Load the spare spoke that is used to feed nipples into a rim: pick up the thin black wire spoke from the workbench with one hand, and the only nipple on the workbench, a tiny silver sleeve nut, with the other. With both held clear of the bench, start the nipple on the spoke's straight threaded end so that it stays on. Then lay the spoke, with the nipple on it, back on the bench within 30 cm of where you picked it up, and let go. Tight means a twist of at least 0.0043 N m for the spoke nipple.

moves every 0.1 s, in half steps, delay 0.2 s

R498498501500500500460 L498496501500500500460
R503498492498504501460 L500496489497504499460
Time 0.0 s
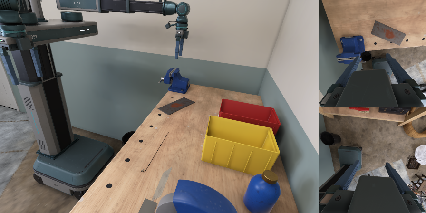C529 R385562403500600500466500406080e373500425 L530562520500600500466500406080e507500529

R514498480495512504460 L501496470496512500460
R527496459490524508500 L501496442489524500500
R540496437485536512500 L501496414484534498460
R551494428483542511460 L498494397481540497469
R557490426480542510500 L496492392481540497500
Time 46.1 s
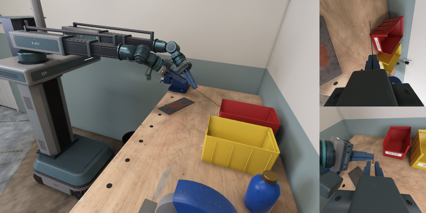C529 R534579463585551511517494402012e457546464 L550589467549568445551427455001e497546513

R498496501408444485500
R498496501408444485500
R498496501406444485500
R498496501406444485500
R496496501408444485500
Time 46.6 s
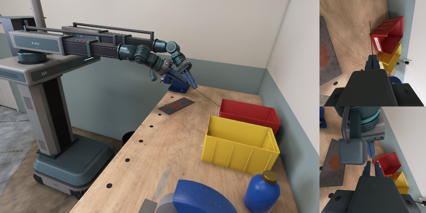C529 R534579463585551512550428453012e457546464 L550589467549568445551427455001e497546513

R498496501408444485500
R498496501408444485500
R498496501415448486500
R498494501447468491500
R498494501481488497500
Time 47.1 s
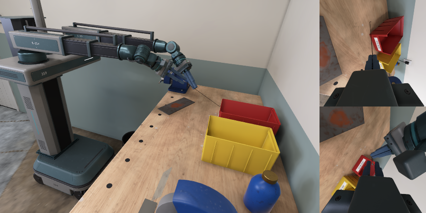C529 R534579463585552512536427558012e457546464 L550589467549568445551427455001e497546513

hold
R498496501
R498496501500502500497
hold
R498496501500500500500
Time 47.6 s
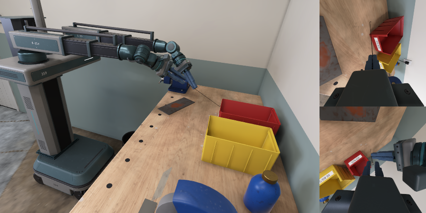C529 R534579463585552512532432566012e457546464 L550589467549568445551427455001e497546513

hold
R498496501500500500497
R498496501500500500497
hold
hold
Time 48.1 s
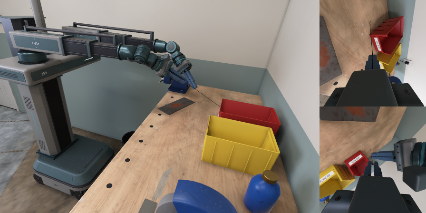C529 R534579463585552512532432566006e457546464 L550589467549568445551427455001e497546513

hold
R498496501507504502500
R498496501520512503500
R498496501550530508500
R498496501578548512500
R499496503589554514500
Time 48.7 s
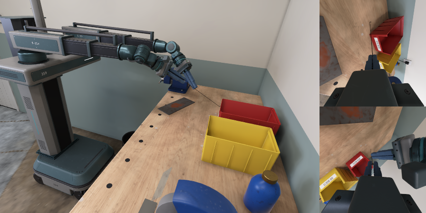C529 R534579463585552512544419538006e457546464 L550589467549568445551427455001e497546513

R497496503592556515500
R496496501592556515500
R498496501592556515500
R498496501592556515500
R498496501592556515500
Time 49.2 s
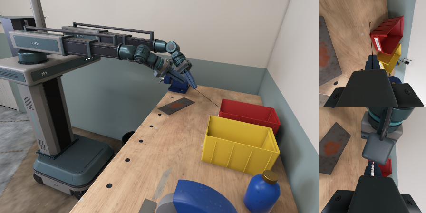C529 R534579463585551512548435441006e457546464 L550589467549568445551427455001e497546513

R498496501592556515500
R498496501592556515505
R498496501592556515500
R498496501592556515500
R498496501592556515500
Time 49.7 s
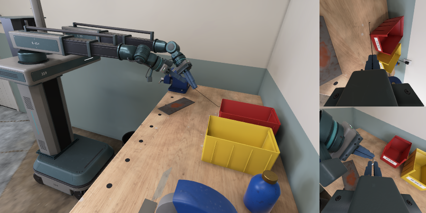C529 R534579463585552512504516401005e457546464 L550589467549568445551427455001e497546513

R498496501592556515500
R498496501594556515500
R498494501592556515500
R498494501592556515500
R496496501591556514500
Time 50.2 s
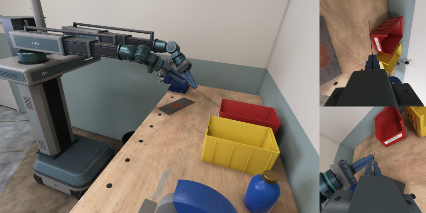C529 R534579463585552512460577451005e458546464 L550589467549568445552427455001e497546513

R498496501591556514500
R498496501593556513500
R498496501594556515500
R498496501592556515500
R498496501591556514500
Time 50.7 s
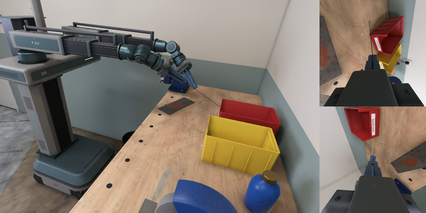C529 R534579463585552512452565558005e458546464 L550589467549568445552427455001e497546513

R498496501591556514500
R496496501592556515500
R496496501594556515500
R498496501591556514500
R498496501585554514510
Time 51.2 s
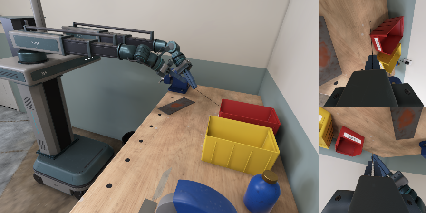C529 R534579463585552512495486599005e457546464 L550589467549568445552427455001e497546513

R498498501555534509508
hold
R498496501
hold
hold
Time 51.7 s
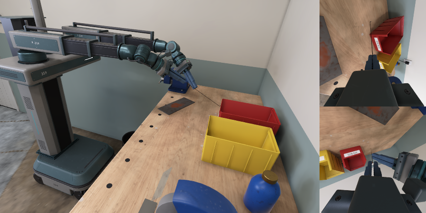C529 R534579463585552512516455588013e458546464 L550589467549568445552427455001e497546513

hold
R498496501493496498500
R498496501479488495500
R498496501450470492500
R497496503422452488500
R499496503411444486500
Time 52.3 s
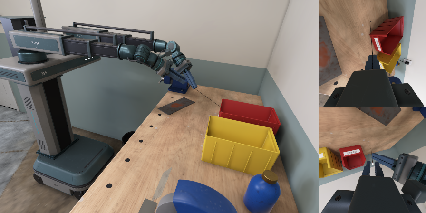C529 R534579463585552511504473596013e457546464 L550589467549568445552427455001e497546513

R498496501408444485500
R497496499408444485500
R498496501408442485500
R498496501408442485500
R498496501408444485500
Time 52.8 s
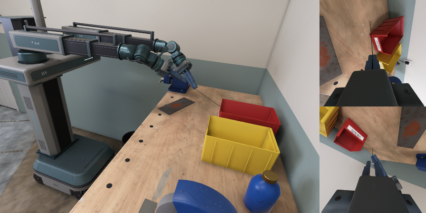C529 R534579463585552512460548578013e458546464 L550589467549568445552427455001e497546513

R498496501408444485500
R498496501408444485500
R498498501406444485500
R498498501406444485500
R498496501408444485500
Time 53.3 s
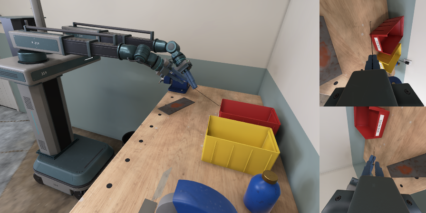C529 R534579463585552512450585486013e458546464 L550589467549568445552427455001e497546513

R498496501408444485500
R498496501408444485500
R496496501408442485500
R496496501408442485500
R498496501408444485500
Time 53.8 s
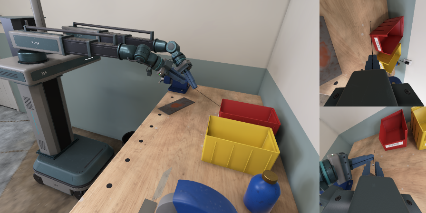C529 R534579463585552512495529405013e457546464 L550589467549568445552427455001e497546513

R498496501408444485500
R498496501408444485500
R498496501408444485500
R498496501408444485500
R498496501408444485500
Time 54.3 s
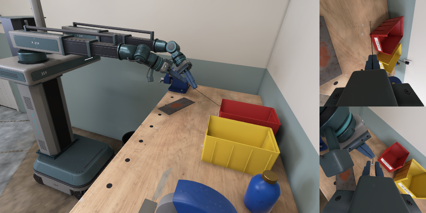C529 R534579463585552512543446428013e457546464 L550589467549568445552427455001e497546513

R498496501408444485500
R498496501405444483500
R498496501407444483500
R498496501408444485500
R498496501414448484500
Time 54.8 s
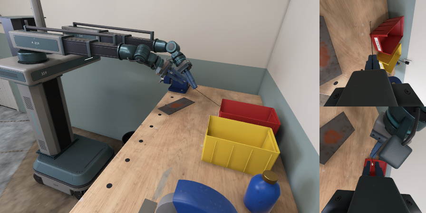C529 R534579463585552512548416523013e457546464 L550589467549568445552427455001e497546513

R499496503447468491500
R498496501481488497500
R498496501
hold
R498496501500500500497
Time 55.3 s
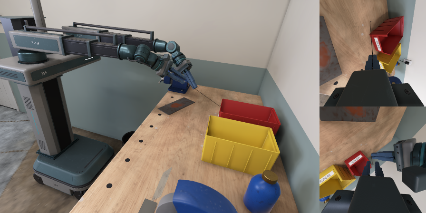C529 R534579463585552512532432566013e457546464 L550589467549568445552427455001e497546513

hold
hold
R498496501502500499496
hold
R498496501500500500497
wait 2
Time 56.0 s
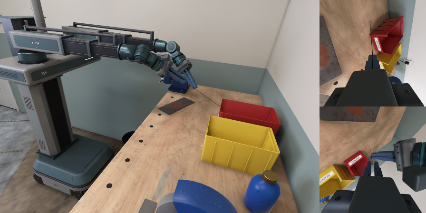C529 R534579463585552512532432566006e458546464 L550589467549568445552427455001e497546513

R498496501502502499500
R498496501516510502500
R498498501534520504509
R498498501559536509500
R498496501581550514500
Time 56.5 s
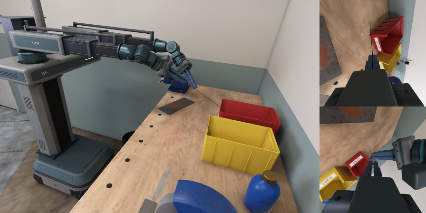C529 R534579463585552512541422547006e458546464 L550589467549568445552427455001e497546513

R498496501589556514500
R496496501591556514500
R496496501592556515500
R498498501594556515500
R498498501592556515500
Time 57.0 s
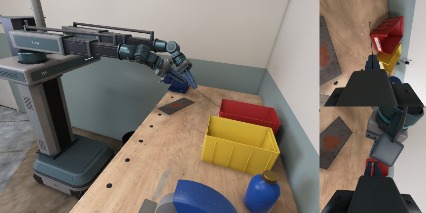C529 R534579463585552512550429451006e457546464 L550589467549568445552427455001e497546513

R498496501592556515500
R498496501594558515500
R498496501594558515500
R498496501591556514500
R498496501591556514500
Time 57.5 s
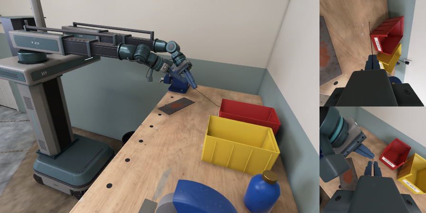C529 R534579463585552512510506401006e457546464 L550589467549568445552427455001e497546513

R498496501592556515500
R498496501589554514500
R498496501573544512500
R498496501552532507500
R498496501527518504500
